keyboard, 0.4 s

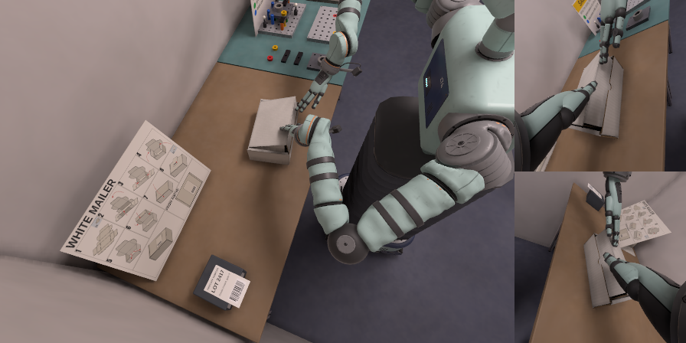R 131 777 656, 6 100 4, -85 7 -53, 24, tips 47 87 62, 22 120 82, 2 126 89. L 51 780 472, 6 99 -9, 55 -11 -83, 25, tips 47 -87 63, 22 -121 81, 4 -129 85. Base. Camera 896, -10 89 44, 99 12 0

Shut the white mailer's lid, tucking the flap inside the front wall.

R> a30 f19 w8 q1 x1 middle 1 1 -1 L> d5 f18 s2 i1 j1 x2 middle 0 1 0
